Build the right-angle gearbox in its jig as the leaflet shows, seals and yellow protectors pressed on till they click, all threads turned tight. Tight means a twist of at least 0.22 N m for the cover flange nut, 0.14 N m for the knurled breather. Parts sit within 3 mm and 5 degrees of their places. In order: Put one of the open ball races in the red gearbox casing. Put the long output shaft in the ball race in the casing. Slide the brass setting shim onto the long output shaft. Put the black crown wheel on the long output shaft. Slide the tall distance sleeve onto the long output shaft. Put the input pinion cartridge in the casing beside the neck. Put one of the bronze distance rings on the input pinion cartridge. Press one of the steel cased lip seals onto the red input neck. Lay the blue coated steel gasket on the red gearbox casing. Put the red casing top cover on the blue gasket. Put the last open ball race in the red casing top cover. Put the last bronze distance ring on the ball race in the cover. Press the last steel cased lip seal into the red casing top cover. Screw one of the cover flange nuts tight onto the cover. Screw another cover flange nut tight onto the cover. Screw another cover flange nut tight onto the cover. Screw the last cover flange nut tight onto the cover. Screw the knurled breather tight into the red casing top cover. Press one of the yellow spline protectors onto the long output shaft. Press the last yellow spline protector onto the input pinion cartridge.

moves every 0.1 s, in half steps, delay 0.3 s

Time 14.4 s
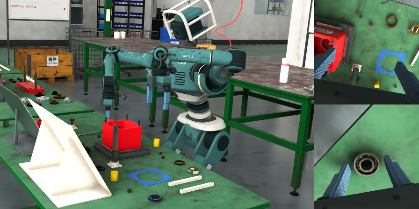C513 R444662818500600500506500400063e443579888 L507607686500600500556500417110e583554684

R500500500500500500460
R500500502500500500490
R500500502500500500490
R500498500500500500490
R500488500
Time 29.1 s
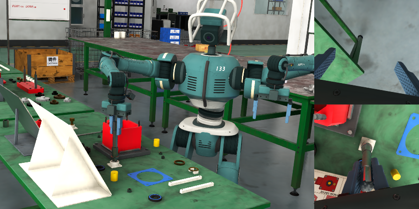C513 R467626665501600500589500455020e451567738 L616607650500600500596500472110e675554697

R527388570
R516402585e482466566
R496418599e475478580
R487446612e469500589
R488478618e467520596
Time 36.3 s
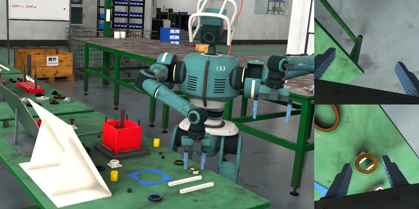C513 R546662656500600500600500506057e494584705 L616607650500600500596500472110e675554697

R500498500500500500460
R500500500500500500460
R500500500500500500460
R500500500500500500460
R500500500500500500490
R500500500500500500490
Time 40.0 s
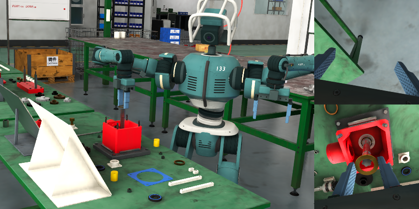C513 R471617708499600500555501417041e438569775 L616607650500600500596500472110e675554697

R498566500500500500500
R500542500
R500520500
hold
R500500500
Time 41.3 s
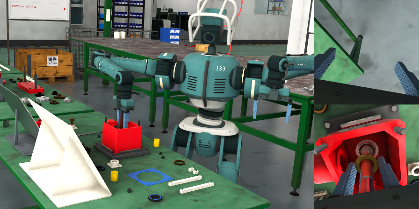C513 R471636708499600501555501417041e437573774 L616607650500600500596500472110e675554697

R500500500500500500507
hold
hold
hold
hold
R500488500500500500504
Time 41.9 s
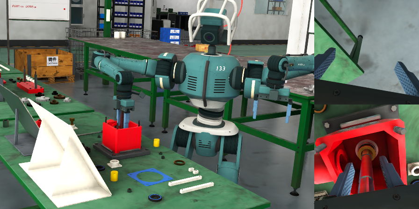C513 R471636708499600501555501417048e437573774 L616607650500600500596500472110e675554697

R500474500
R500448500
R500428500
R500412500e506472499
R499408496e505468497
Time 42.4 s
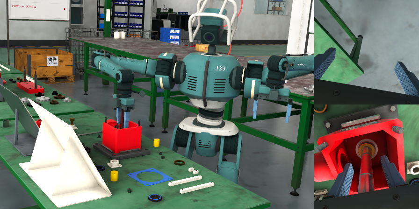C513 R471633708499600501555501417052e437572775 L616607650500600500596500472110e675554697

R497422488e507468488
R494446475e507474478
R489476453
R485498438
R485510444
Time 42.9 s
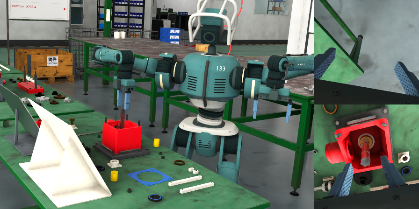C513 R470611706499600500555501417052e439565773 L616607650500600500596500472110e675554697

R489510461
R496506482
R499502494
hold
R500500500
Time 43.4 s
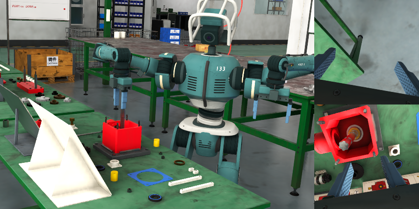C513 R467611694499600501555501417052e441563763 L616607650500600500596500472110e675554697

hold
B497497500
B493492500
B488485500
B484479500
B480475500
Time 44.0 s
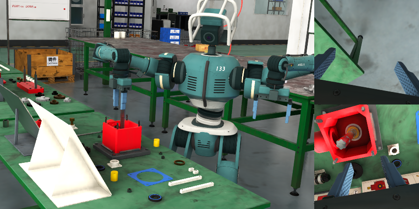C513 R467611695499600501555501417052e440563765 L615607651500600500596500472110e674554699

B477471500
B474467500
B472465500
B471464500
B471463500
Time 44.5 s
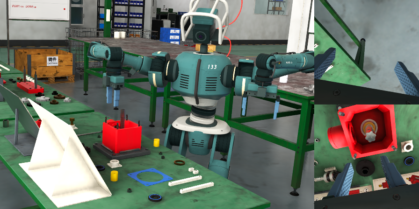C513 R457611710499600501555501417052e430563779 L605607666500600500596500472110e664554713

B471464501
B472466501
B475469500
B478472500
B482476500
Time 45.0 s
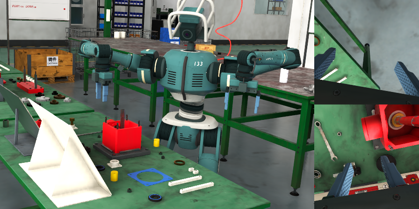C513 R443611730499600501555501417052e416563799 L591607686500600500596500472110e651554733

B486482500
B490488500
B495494500
hold
hold
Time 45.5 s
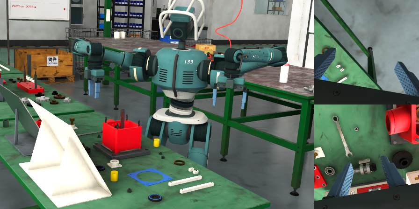C513 R434611741499600501555501417052e408563810 L583607698500600500596500472110e643554744

hold
hold
hold
hold
R500502498
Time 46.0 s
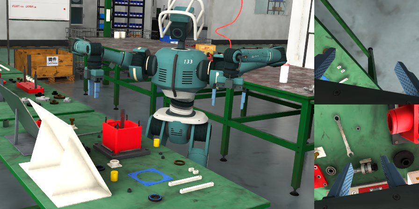C513 R434611742499600501555501417052e407563811 L583607698500600500596500472110e642554745

R497508486500496500500
R495516470500490500500
R489530445500482500500
R484544422500476500500
R482554404500472500500
R480560396498468500500
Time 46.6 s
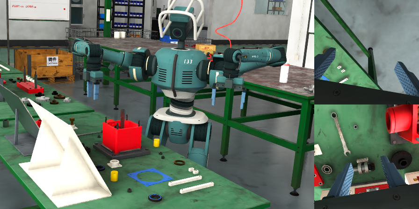C513 R433613738499600501559501420052e408563809 L582607698500600500596500472110e642554745

R479566392498464500500e542524408
R479568394498464500500e552528406
R482566404498468500500
R485562417496472501500
R489548443497480503500
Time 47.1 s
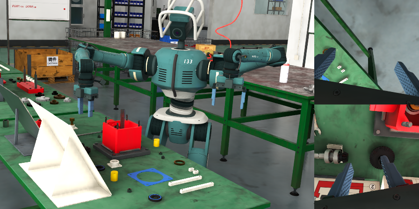C513 R429628712500600501579501439052e416567788 L582607698500600500596500472110e642554745

R493534469499488502500
R495518487498494500500
hold
R500500500
hold
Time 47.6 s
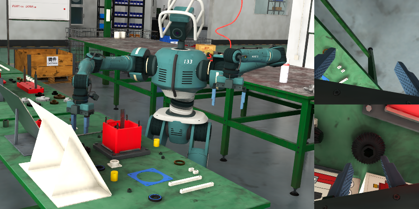C513 R426642696500600501590500456052e429577770 L582607698500600500596500472110e642554745

R500502500
R500512500
R502526501
R506548501
R506564501
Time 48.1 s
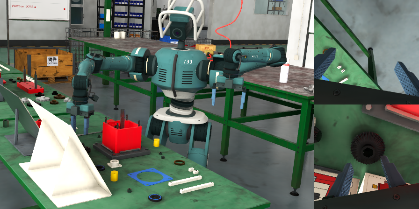C513 R426643696500600500590500456052e428578770 L582607698500600500596500472110e642554745

R504558501
R502540500
R502518500
R502506500
hold
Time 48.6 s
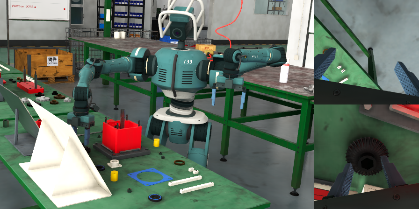C513 R427656696500600500589500455052e429584769 L582607698500600500596500472110e642554745

hold
R500500500500500502460
R500500500500500502460
R500500500500498500460
R500500500500500500460
R500500500500500500466
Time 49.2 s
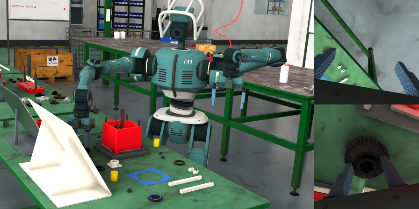C513 R428656696499600500590500455042e429584769 L582607698500600500596500472110e642554745

hold
R500492500
R500478500
R502448500
R504412499498496500500
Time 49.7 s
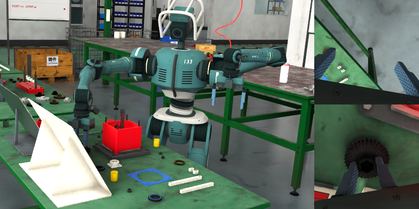C513 R428656696499600500590501456033e429584769 L582607698500600500596500472110e642554745

R511386502500494500500
R519370504500494498500
R530366507500494498500
R542368511500492500500e507432511
R559378515500492500500e511436510
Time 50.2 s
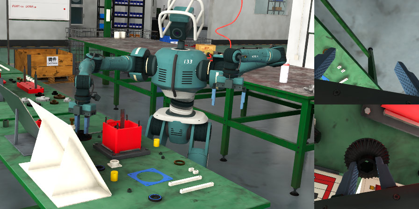C513 R429638697500600500591501458033e428577771 L582607698500600500596500472110e642554745

R576390517500492500500e513442511
R591406522500492500500e514450509
R607424526500494500500e516458507
R614452529500494500500e517468502
R610480530500494500500e518478496
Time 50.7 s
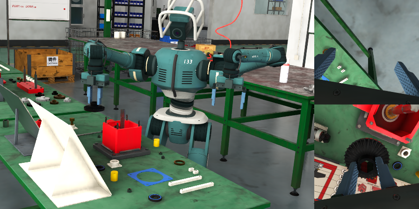C513 R446605701500600500594501466033e430558774 L582607698500600500596500472110e642554745

R587504523500494498500e513488495
R555516514
R524518507
R507508503
hold
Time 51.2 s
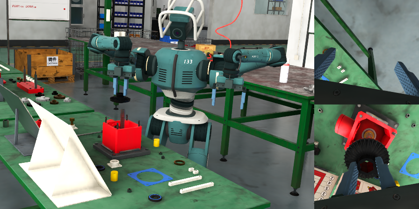C513 R470601708500600500595500470033e434553774 L582607698500600500596500472110e642554745

hold
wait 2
R500506502500498500500
R502516501499498502500
R502522501
R500520502
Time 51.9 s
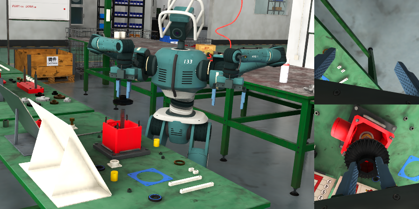C513 R470603708500600500595500470033e433554773 L582607698500600500596500472110e642554745

R500520502
R500514502
R500506502
hold
hold
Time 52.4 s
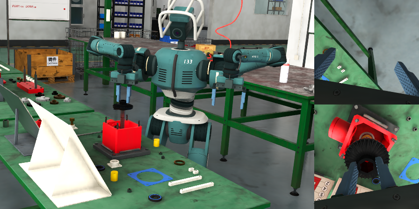C513 R471609708499600499596501471033e432557773 L582607698500600500596500472110e642554745

hold
R500510500
R500530500
R500560500
R500582500
R500586502e496532491
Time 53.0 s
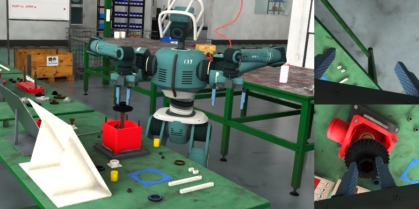C513 R471612708499600499596501471033e432558773 L582607698500600500596500472110e642554745

R500576502
R500550502
R500532502
R500510500
hold
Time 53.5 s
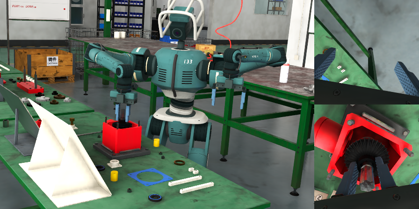C513 R471631708499600499596501471033e430565771 L582607698500600500596500472110e642554745

hold
R500498500500500500511
hold
R500502502
hold
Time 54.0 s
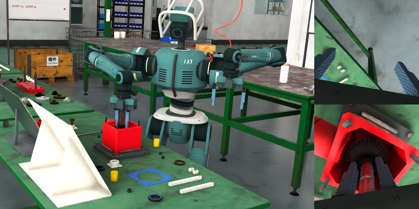C513 R471636708499600499596501471035e430568771 L582607698500600500596500472110e642554745

hold
hold
hold
hold
hold
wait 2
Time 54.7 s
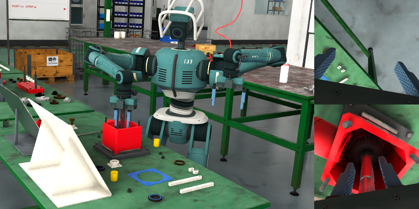C513 R471636708499600499596501471044e430568771 L582607698500600500596500472110e642554745

R501488498
R501468498
R500438500
R498416500
R500412500
R498422500
R487440507500504502500
R467458518500510502500e487472526
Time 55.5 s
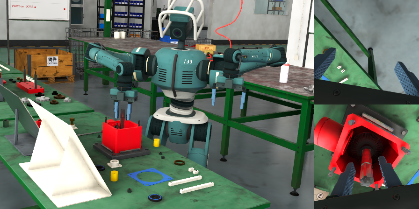C513 R471624708499600499596501471044e430563772 L582607698500600500596500472110e642554745

R439472537501516504500e465482545
R414480553500520508500e449490563
R397488561498524509500e442496577
R390494565498526509500
R386500566498528509500
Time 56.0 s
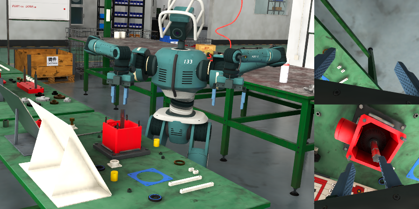C513 R464610712497600499594502465044e428556778 L583607698500600500596500472110e642554745

R385504564498528511500
R387508563498526511500
R387512563498526509500e467520580
R387516561496526509500
R386518559496526509500
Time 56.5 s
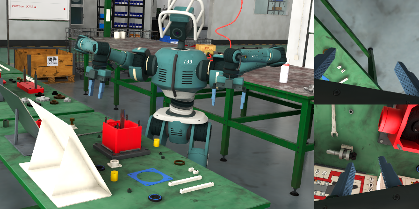C513 R432609730488599498581509442044e411560803 L582607698500600500596500472110e642554745

R386522559496526509500
R384522558496526509500
R386526557494526512500
R388528555494526512500
R388530555494526510500
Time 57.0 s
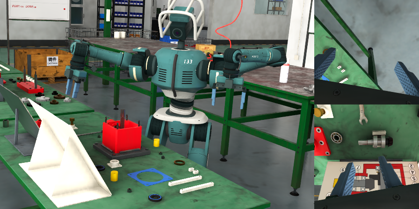C513 R402613746480598498564512424044e404568823 L582607698500600500596500472110e642554745

R385532553492526510500
R385536553492526510500
R385538551492524510500
R387540551492524510500
R388542549490526511500
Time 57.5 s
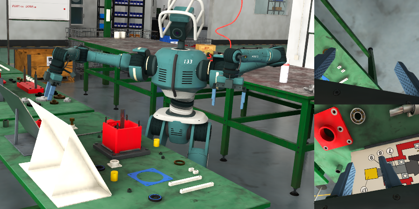C513 R374620758472596498545511411044e403576833 L582607698500600500596500472110e642554745

R390546546490526511500e502502500
R391548544490524511500e499500488
R402550537490522511500
R416550528490518511500
R442540516492514508500
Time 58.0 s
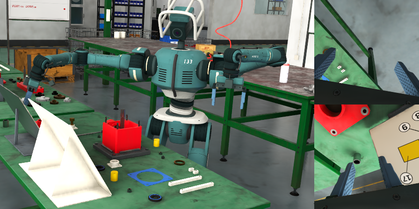C513 R342633773464593498520506402044e403579836 L582607698500600500596500472110e642554745

R468528505495508505500
R487514499
hold
hold
hold
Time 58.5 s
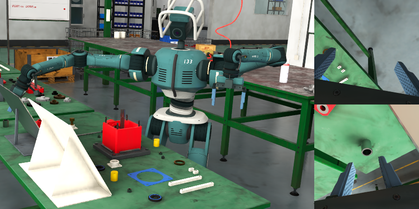C513 R326643778458591498507501400044e403580830 L582607698500600500596500472110e642554745

hold
R498512499
R491528498
R483550498
R479564497
R479558499500502500500
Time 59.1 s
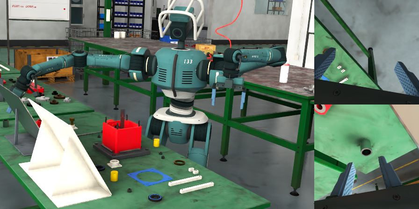C513 R325645778458591498507501400044e403581828 L582607698500600500596500472110e642554745

R484538500
R492518500
hold
R500500498
hold
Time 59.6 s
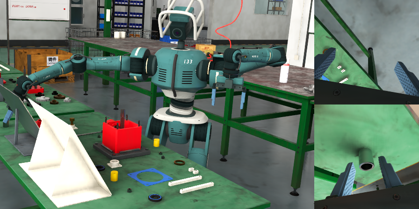C513 R320658777458591498506501400044e403586818 L582607698500600500596500472110e642554745

hold
R500500500500500500460
R500500500500500500460
R500500500500500500460
R500500500500500500467
hold
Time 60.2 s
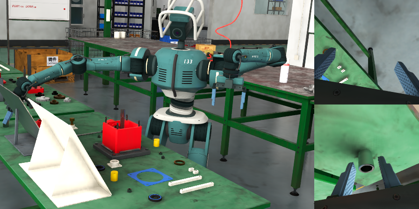C513 R320658777458591498506500400034e403587818 L582607698500600500596500472110e642554745

hold
R500498500
R500486500
R502466501
R516438498
R535414492
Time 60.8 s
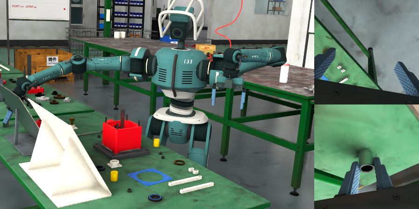C513 R320657777458591498506500400027e403586818 L582607698500600500596500472110e642554745

R558402484
R577400480500500498500
R590406473
R599416467
R605428457
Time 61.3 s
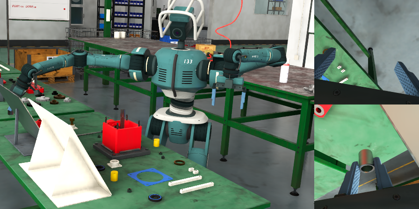C513 R332636775458591497506500400027e403579833 L582607698500600500596500472110e642554745

R610434452
R613444447
R614450445500498498500e500472475
R615458440501488496500e499470471
R617462436503480495500e500470465
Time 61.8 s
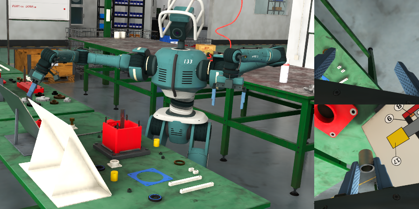C513 R359616764457590497506500400027e403578837 L582607698500600500596500472110e642554745

R620470433503470493500e501470459
R621472431503466493500e504466454
R622476433503464493500e506466447
R622478433501462496500e509466442
R622480433501462496500e513464440
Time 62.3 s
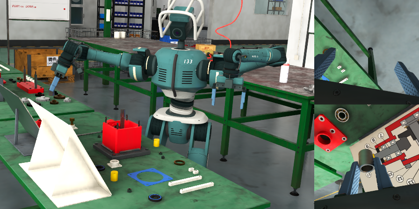C513 R389607749461592490525501403027e404570827 L582607698500600500596500472110e642554745

R622482435499462496500e518462434
R622482435500462498500e521464433
R622484435500462498500e526466428
R623486437498464499500e534468424
R623486437498464500500e538470425
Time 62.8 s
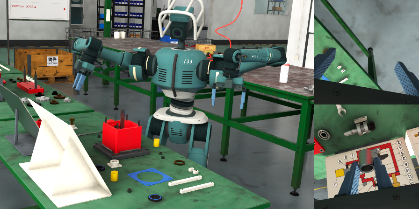C513 R421601732468592479556501417027e408560811 L582607698500600500596500472110e642554745

R623488438496464501500e544472424
R621492439496464501500e548476425
R614496443497466503500e549484429
R599502450497470503500e549488437
R572508465496476501500
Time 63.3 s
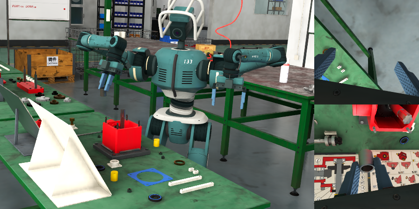C513 R454598716476592468580500440027e419553791 L582607698500600500596500472110e642554745

R543512480496486501500
R517508492498494500500
R505504497
hold
hold
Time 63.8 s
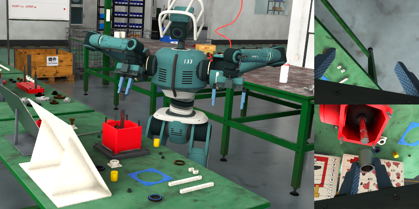C513 R471600708481591462589500455027e427551781 L582607698500600500596500472110e642554745

L486496503501510504500
L466488506500524510500
L437478511498544517500
L411470515495562524500
L391464517492578528500e468490477
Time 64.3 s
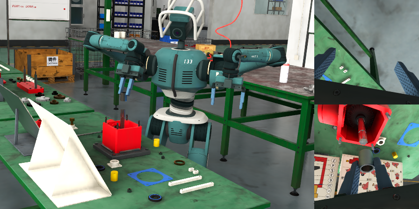C513 R471600708481591462589500455027e427551781 L579606699497600500593503464110e641554745

L379460520487586534500e461490474
L375458521482586537500e461496472
L377458520478584536500e458502471
L385460519473576535500e459504473
L399464515475566533500e464506476
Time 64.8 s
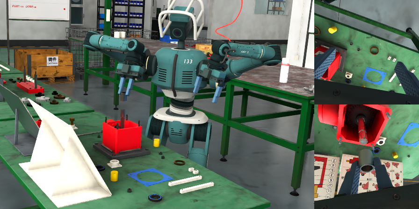C513 R471600708481591462589500455027e427551781 L551597703472596502546516413110e632552738

L427472511479548523500
L452482507485530516500
L478492503492514508500
hold
hold
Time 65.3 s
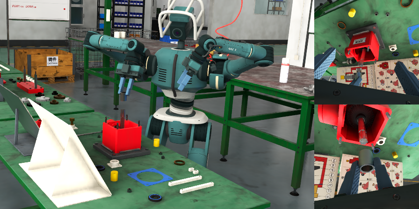C513 R471600708481591462589500455027e427551781 L528588706452587504493501400110e623553732

L500500500
R500502500
R500514500
R500528502
R499542502498500500500
R498548500
